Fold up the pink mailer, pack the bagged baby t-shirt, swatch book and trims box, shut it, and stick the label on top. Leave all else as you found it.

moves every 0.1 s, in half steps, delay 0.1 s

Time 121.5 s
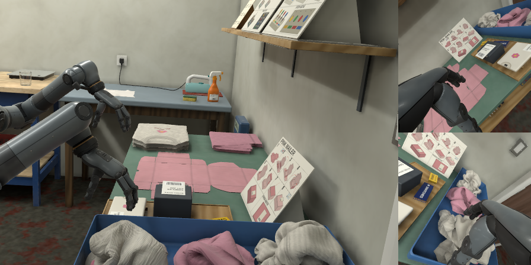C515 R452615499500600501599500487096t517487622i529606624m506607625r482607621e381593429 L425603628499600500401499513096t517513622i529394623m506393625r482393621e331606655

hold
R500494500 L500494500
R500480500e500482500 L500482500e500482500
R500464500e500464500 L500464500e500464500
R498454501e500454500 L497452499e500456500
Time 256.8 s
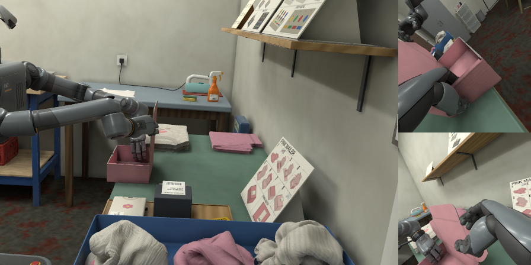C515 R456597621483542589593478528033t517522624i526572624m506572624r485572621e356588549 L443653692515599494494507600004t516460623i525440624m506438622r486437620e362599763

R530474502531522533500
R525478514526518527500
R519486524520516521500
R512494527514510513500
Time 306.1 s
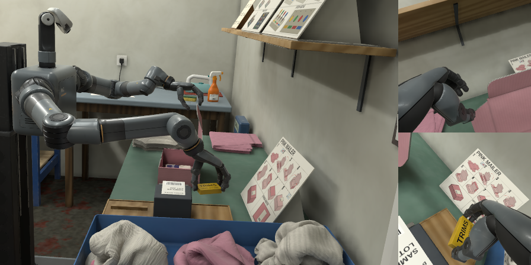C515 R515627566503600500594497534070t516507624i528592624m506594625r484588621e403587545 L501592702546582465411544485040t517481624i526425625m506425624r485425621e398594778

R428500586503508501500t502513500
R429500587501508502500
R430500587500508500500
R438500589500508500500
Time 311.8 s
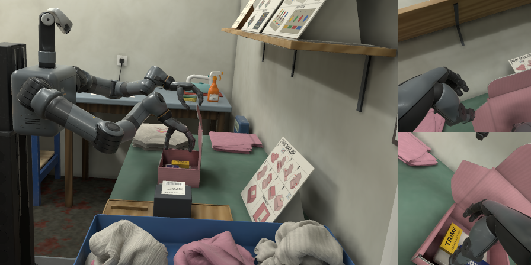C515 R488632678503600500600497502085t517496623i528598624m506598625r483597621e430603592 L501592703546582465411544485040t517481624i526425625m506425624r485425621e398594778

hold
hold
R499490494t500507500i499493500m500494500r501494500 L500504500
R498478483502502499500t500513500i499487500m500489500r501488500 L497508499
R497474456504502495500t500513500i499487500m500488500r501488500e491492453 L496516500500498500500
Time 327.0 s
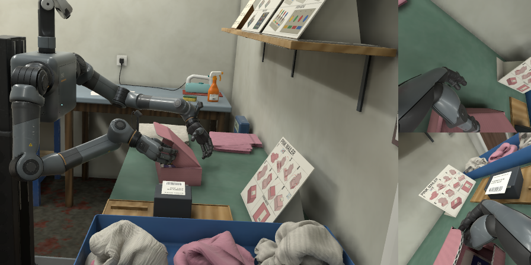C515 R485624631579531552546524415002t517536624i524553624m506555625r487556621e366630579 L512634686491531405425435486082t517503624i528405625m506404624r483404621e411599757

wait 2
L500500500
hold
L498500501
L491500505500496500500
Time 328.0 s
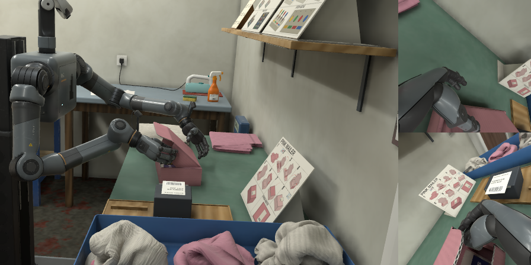C515 R485624631579531552546525415002t517536624i524553624m506555625r487556621e366630579 L506635688501532405425438478082t517503624i528405625m506404624r483404621e404602762

L479500507500492496500e474500518
L491500500
hold
hold
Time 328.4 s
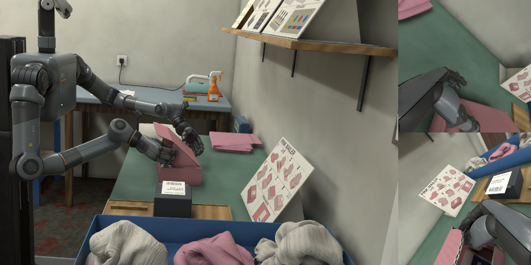C515 R485624631579531552546524415002t517536624i524553624m506555624r487556621e366630579 L502635690507532405425439474082t517503624i528405625m506404624r483404621e397602767

hold
R500502500t500505499i500499500m500498499
Rt500501500i500499500m500499500r500499500 L499500498
R500504500t500499500i500501500m500501500r500501500 L497500499
R500506500t500499500i500502500m500502500r500502500 L496500500
R500508500t500498500i500503500m500503500r500503500
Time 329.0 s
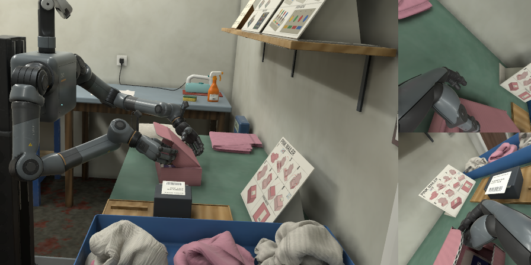C515 R485624631579531552546525415004t517535624i524553625m506556625r487556621e366630579 L502635689507531405425439474082t517503624i528405625m506404624r483404621e397602767

R498506501t500498500i500503500m500503500r500503500 L498500501499500498500
R490504498t500493500i501510500m500507500r499508500
R479504495t500490499i501513500m500511500r499510500
R467500485t500492499i501511500r499509500
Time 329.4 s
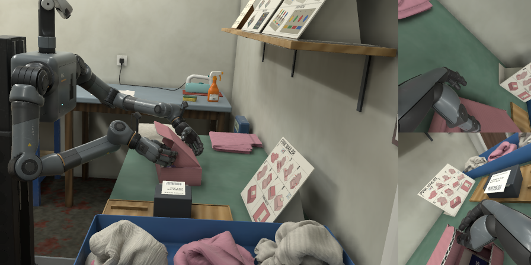C515 R484625631579531552547525415012t517531624i525558625m506560625r486561621e365630579 L502635689507531405425439474081t518503624i528405625m506404624r483404621e396602767

R463498477 Lt499499499
R470492464497498499500e465482464
R479486457491494500500
R490482464479488502500 Lt498500500
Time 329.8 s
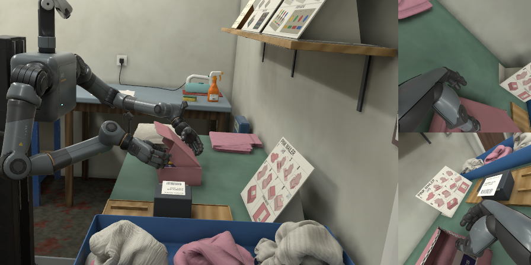C515 R477625626579531553547524415029t517524623i526569625m506569625r485570621e357628574 L502635690507531405425439474081t518502623i528405625m506404624r483404621e396602767

R498476479468484503500
R501472488459480504500e532466445
R502470495454478504500e540460443
R501470497453476505500e542456446
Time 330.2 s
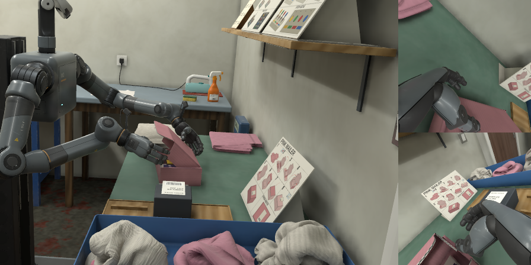C515 R476620621572545553557506418029t517524623i526569625m506569625r485570621e359622563 L502635689507531405425439474081t517502623i528405625m506404624r483404621e396602767

R499470498453476505500e542454451
R499470498453476505500e542452455
R499470498453476505500e542448460
R500472500454476506500e542446464
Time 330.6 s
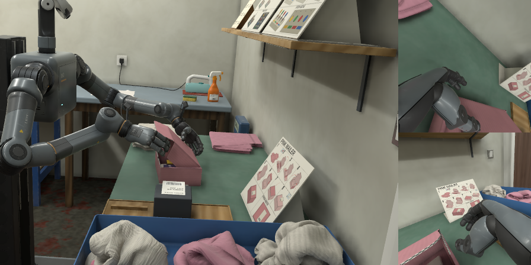C515 R475614620561565545571480432029t517524623i526569625m506569625r485570621e368612552 L502635689507531405425439474081t517502623i528405625m506404624r483404621e396603767

R501472502454476506500e542446469 Lt497500500
R497468508456474507500e545448474
R494464519462474509500e549450481
R491460534465470514500e560454493
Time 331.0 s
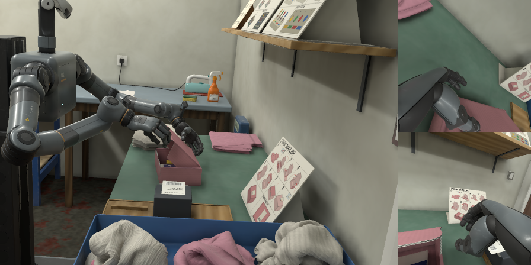C515 R474608620551581530583464457029t517524623i526569625m506569625r485570621e378600545 L502635689507531405425439474081t517502623i528405625m506404624r483404621e396602767

R488456549467466519500e566504526
R485454558469466523500e574542558
R483454561469466523500e589514557 Lt498499501
R477460568473466521500e594482550
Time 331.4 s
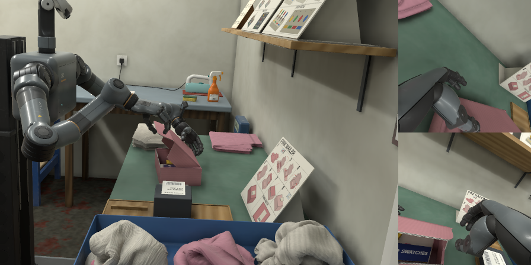C515 R471600629533593518594468488029t517524623i526569625m506569625r485570621e392599550 L502635689507531405425439474081t517502623i528405625m506404624r483404621e397602767

R474470575477470521500e591472549
R470482584483474520500 Lt498499500
R463492592489480517500
R460502596491484514500
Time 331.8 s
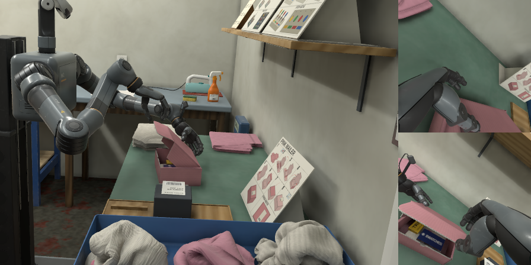C515 R465593646515599506598484515029t517524623i526569625m506570625r485570621e412595562 L502635689507531405425439474081t517502624i528405625m506404624r483404621e396602767

R460508596493486513500 Lt498499499
R462516590497492511500
R466520581498498505500
R475518560499500503500
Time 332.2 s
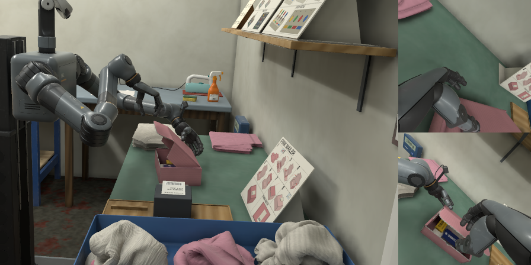C515 R457594664506600502597494525029t517524623i526569625m506570625r485570621e424593580 L502635689507531405425439474081t517502624i528405625m506404624r483404621e396602767

R486514537
R493508517501500502500
hold
Lt499500500
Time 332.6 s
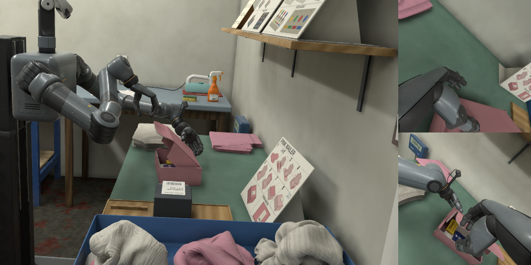C515 R452598676504600501597496525029t517524623i526569625m506570625r485570621e427594588 L502635690507531405425439474081t516502623i528405625m506404624r483404621e396602767

hold
R499500498
R496508497
R494518497
R494530497 L497500499501498502500
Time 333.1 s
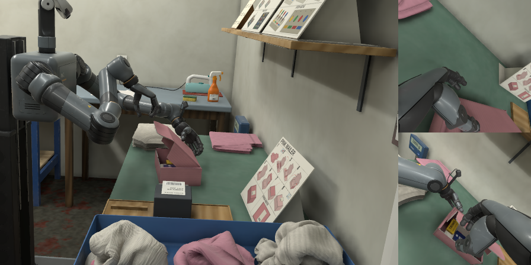C515 R451599676503600501597497525029t517524623i526569625m506570625r485570621e427594588 L502635690507531405425439474081t517502623i528405625m506404624r483404621e396602767

R496538497e490508481 L496500500
R497540499501498497500 L496500500501498502500
R495538498
R495540498501500497500
